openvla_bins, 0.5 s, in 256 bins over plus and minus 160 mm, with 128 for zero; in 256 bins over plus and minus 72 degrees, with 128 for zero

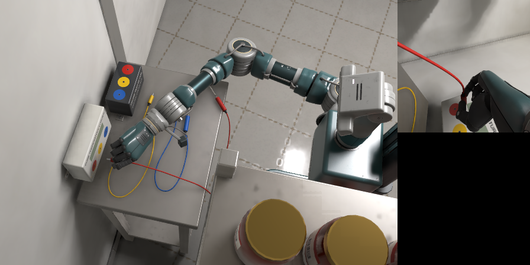R -242 83 1144, -81 45 38, -11 51 -85, 2, tips 18 33 107, 18 57 108, 7 45 62, -10 43 56, -22 42 51. Base. Camera 1211, 3 -41 -91

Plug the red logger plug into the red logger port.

121 127 130 128 128 128 0 128 128 128 128 128 128 128 128 128 128 128 128 128 128 128 128 128 128
